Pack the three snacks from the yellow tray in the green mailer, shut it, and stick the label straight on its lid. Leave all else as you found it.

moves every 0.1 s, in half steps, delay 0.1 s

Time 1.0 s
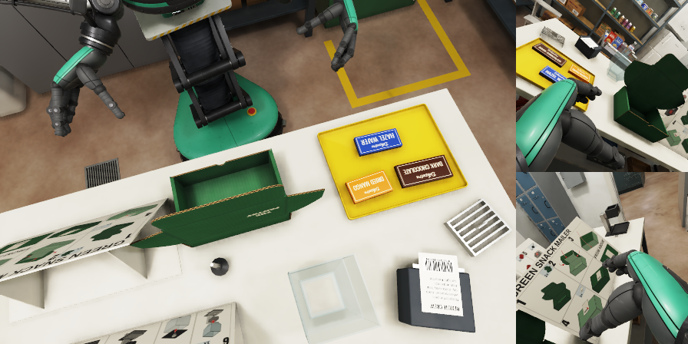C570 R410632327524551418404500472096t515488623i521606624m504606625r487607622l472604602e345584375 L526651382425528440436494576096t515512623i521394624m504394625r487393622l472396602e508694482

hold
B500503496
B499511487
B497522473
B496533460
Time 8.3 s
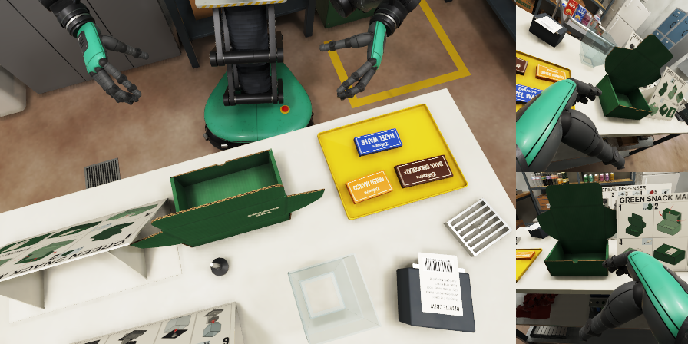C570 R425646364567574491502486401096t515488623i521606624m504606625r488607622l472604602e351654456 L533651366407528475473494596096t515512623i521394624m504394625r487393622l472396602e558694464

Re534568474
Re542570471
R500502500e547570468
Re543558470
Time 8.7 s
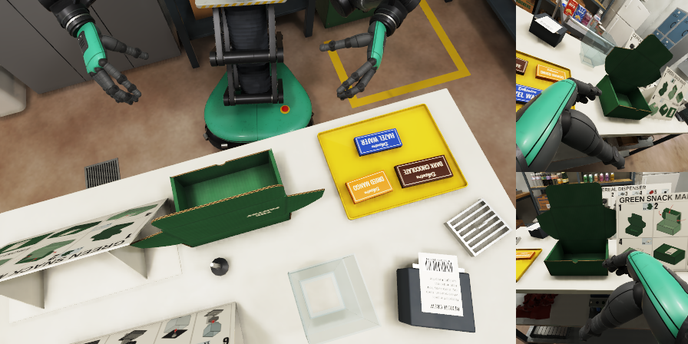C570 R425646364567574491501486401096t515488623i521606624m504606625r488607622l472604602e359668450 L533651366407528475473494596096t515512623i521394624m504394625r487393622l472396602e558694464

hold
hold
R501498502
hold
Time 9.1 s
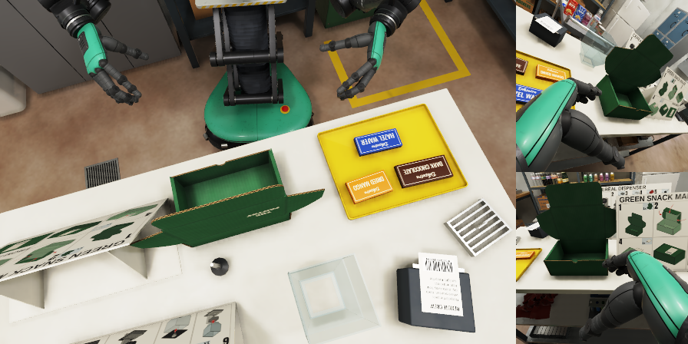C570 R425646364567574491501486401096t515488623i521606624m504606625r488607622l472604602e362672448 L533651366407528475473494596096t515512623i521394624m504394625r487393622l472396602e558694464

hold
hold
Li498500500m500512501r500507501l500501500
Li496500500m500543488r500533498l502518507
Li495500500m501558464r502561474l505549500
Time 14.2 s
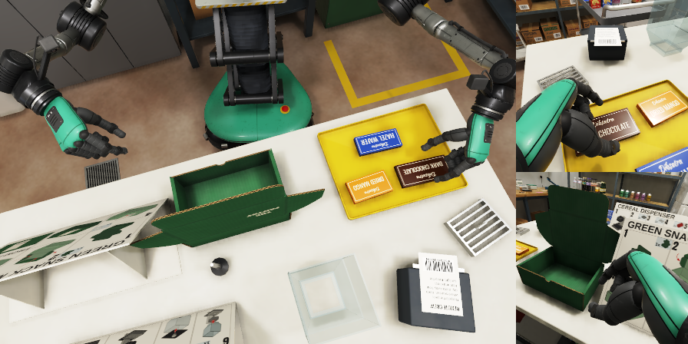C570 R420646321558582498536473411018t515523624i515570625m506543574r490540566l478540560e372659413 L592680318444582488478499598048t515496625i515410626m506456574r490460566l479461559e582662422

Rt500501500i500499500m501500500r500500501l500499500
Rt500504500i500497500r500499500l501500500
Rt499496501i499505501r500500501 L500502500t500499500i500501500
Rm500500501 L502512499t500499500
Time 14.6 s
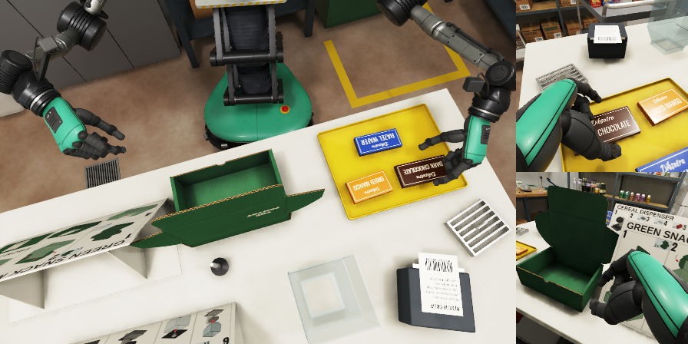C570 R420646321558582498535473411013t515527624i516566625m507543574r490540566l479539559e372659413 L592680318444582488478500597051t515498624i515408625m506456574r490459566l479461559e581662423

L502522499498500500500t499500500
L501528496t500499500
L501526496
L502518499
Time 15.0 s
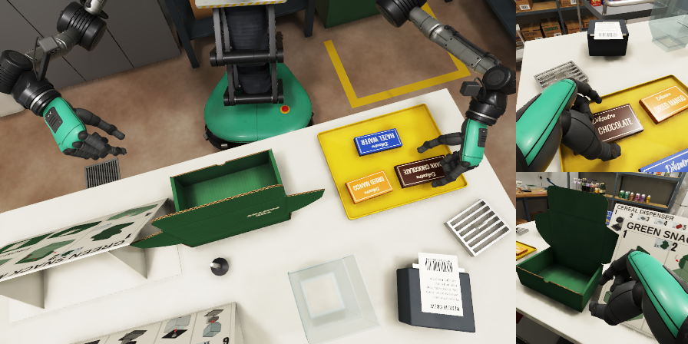C570 R420646321558582498535473411017t515524624i515569625m507543574r490540566l479539559e372659413 L592684317444582487478500598050t515498624i515409625m506456574r490459566l479461559e580663422

hold
hold
hold
hold
hold
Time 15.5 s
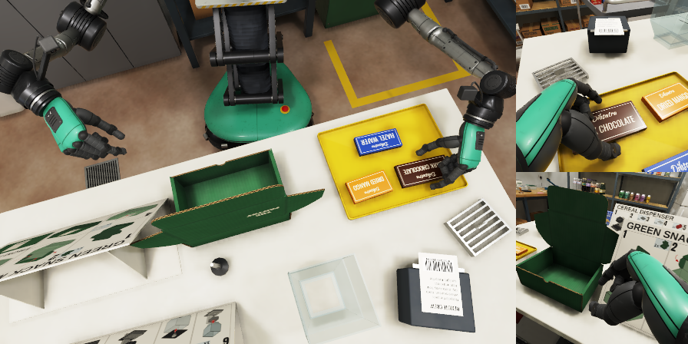C570 R420646321558582498535473411017t515524624i515569625m507543574r490540566l479539559e372659413 L592686317444582487478500597050t515497624i515409625m506456574r490459566l479461559e580663422

L500500500
L500504500
L498508500
L498510500
L500510502
L501510502
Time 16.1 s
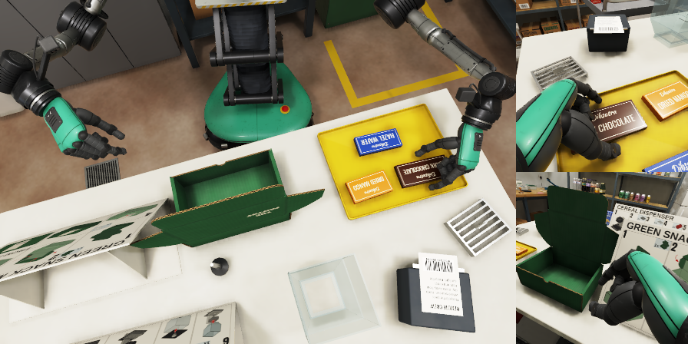C570 R420646321558582498535473411017t515524624i515569625m507543574r490540566l479539559e372659413 L592688317444582487478500598050t515497624i515409625m506456574r490459566l479461559e580664422

L500510502
L500510500
L500498500t499500500
hold
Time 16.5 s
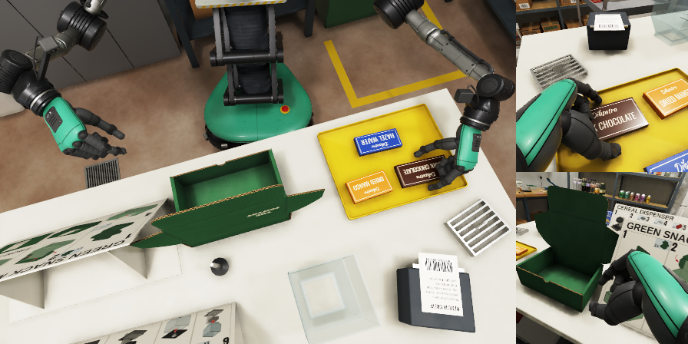C570 R420646322558582498535472411017t515524624i515569625m507543574r490540566l479539559e372659413 L593689318444582487478501597050t516497624i516409625m506456574r490459566l479461559e580664422

hold
L500500500
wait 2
Lt500498500i500503500
Lt500492500i500508500
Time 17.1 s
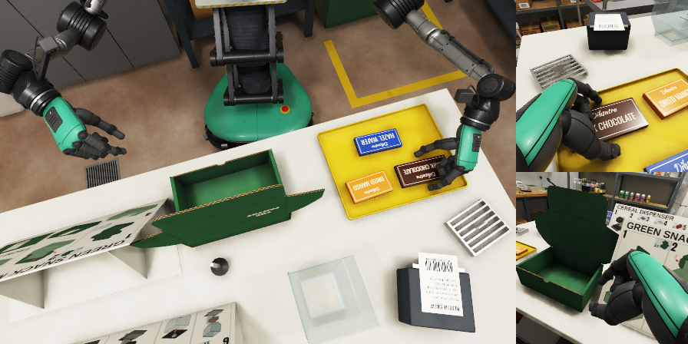C570 R420646321558582498535473411017t515524624i515569625m507543574r490540566l479539559e372659413 L592689317444582487478500597049t515497624i515410625m506456574r490459566l479461559e580664423

Lt500489500i500512500
Lt500489500i500510500
Lt500497500i500505500
hold
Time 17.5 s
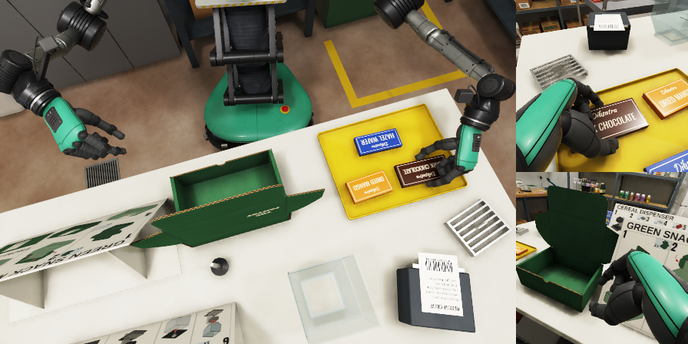C570 R420646321558582498535473411017t515524624i515569625m507543574r490540566l479539559e372659413 L592689317444582487478500597036t515489624i515419625m506456574r490459566l479461559e580664422

Lt500493499i500508499m500500498r500500498l500500499
Lt501487499i501513499m500500497r500500497l500500497
Lt500486499i501514499m500500497l501500497
Lt501485498i502516498m500500497r500500497
Lm500500497r500500497l501499498
Li501516498m500500497l500500498
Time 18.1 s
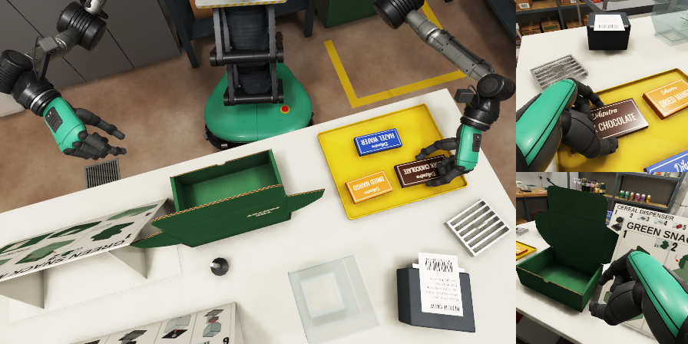C570 R420646321558582498535473411017t515524624i515569625m507543574r490540566l479539559e372659413 L592689317444582487478501597035t515488624i516421626m506456569r490460561l479460555e580664423

Lm500500497r500500497l500500498
L500496500t501485499m500500497l500500498
L500486500
L500472500m500500497r500499497l500499498
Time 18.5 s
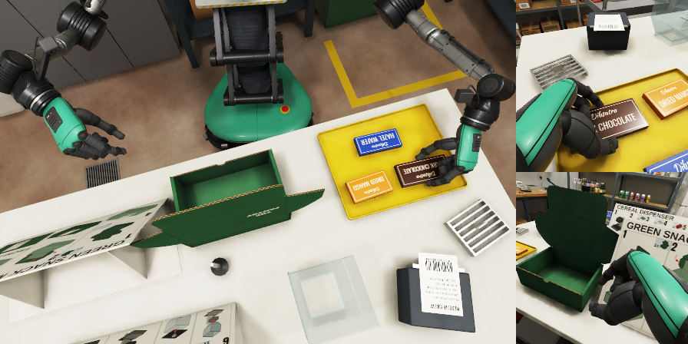C570 R420646321558582498535473411017t515524624i515569625m507543574r490540566l479539559e372659413 L592688317444582487478500597035t515489624i515421625m506456566r490460559l479460553e580664422

L494450499
L482434500
L449432497t501484498i502515498m500499498r499499499l500499499
L415438495
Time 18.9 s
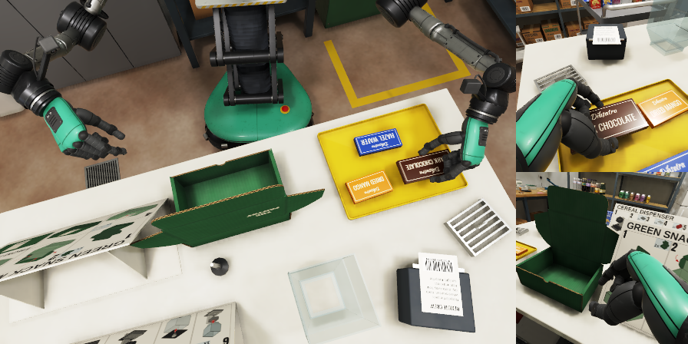C570 R420646321558582498535473411017t515524624i515569625m507543574r490540566l479539559e372659413 L588676317444582487478501597035t515488624i515421625m506456564r490459557l478459552e581662422

L391446493500500500500
L384450494r500498499
L381456493
L381460493500500500500
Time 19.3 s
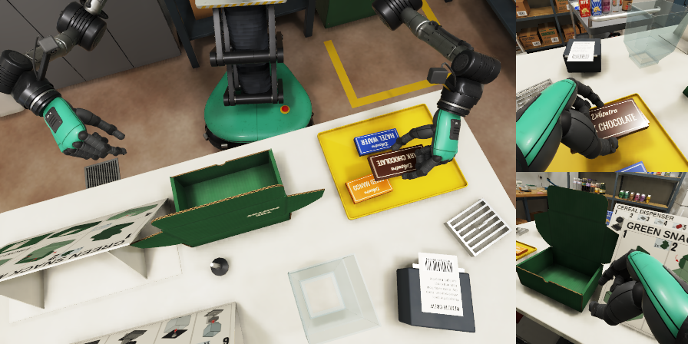C570 R420646321558582498535473411017t515524624i515569625m507543574r490540566l479539559e372659413 L564667316444582487478501597035t515488624i515421626m506455562r490457556l478459551e578665421

L378468494500498500500
L376476494500496500500
L374484494502496500500
L378490494500496500500
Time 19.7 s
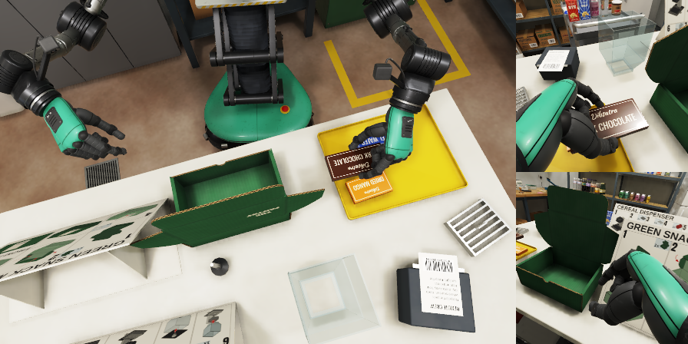C570 R420646321558582498535473411017t515524624i515569625m507543574r490540566l479539559e372659413 L539662314445582486475500597035t515488624i515421626m506455562r490457556l478459551e571667416

L400494495500496500500
L431494496
L466496498
hold
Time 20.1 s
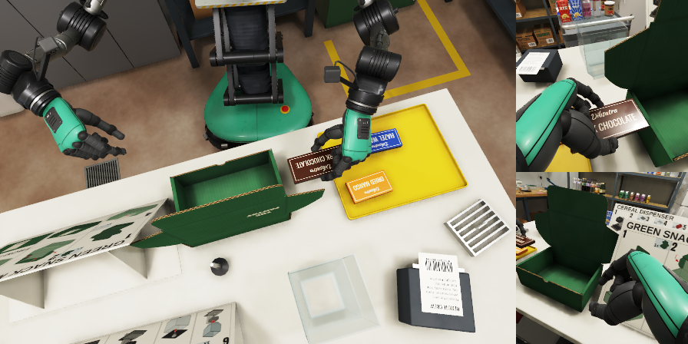C570 R420646321558582498535473411017t515524624i515569625m507543574r490540566l479539559e372659413 L524661313445582485473500596035t515488624i515421626m506455562r490457556l478459551e565669412

hold
L500498502
L496498501
L479500495
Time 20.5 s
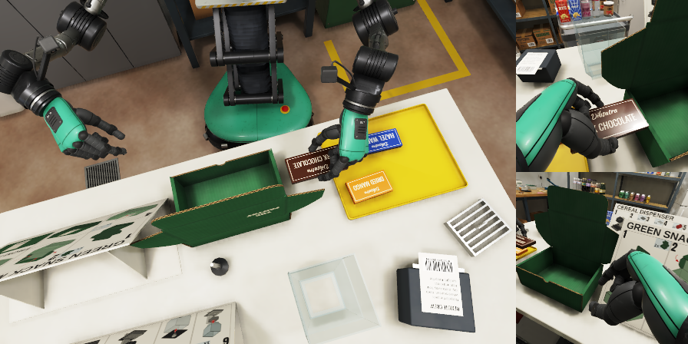C570 R420646321558582498535473411017t515524624i515569625m507543574r490540566l479539559e372659413 L523661313445582485474500596035t515488624i515421626m506455562r490457556l478459551e565669412

L454500485500498500500
L424498474
L399498468
L385496465
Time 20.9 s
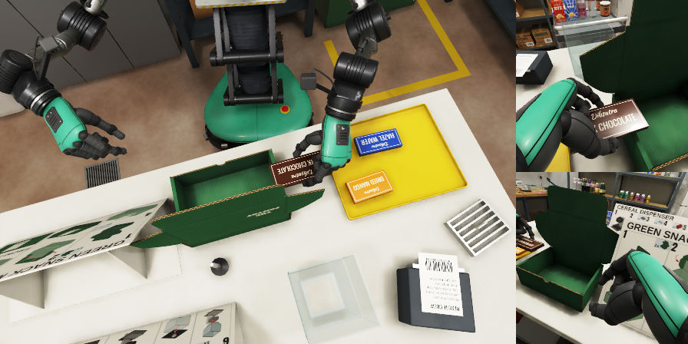C570 R420646321558582498535473411017t515524624i515569625m507543574r490540566l479539559e372659413 L509661308445582485473500596035t515488624i515421626m506455562r490457556l478459551e557668406

L385498465
L387502466
L393512467e442472468
L406530470e467468474
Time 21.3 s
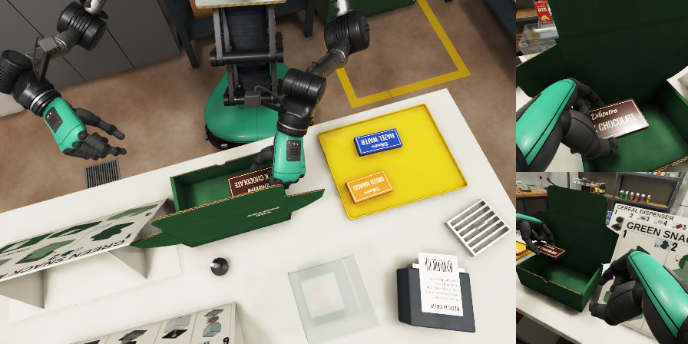C570 R420646321558582498535473411017t515524624i515569625m507543574r490540566l479539559e372659413 L486662301445582485473499596035t515488624i515421626m506455562r490457556l478459551e543663398

L426548473498498500500e479476483
L443566479e475496494
L455570481e469508501
L466568486
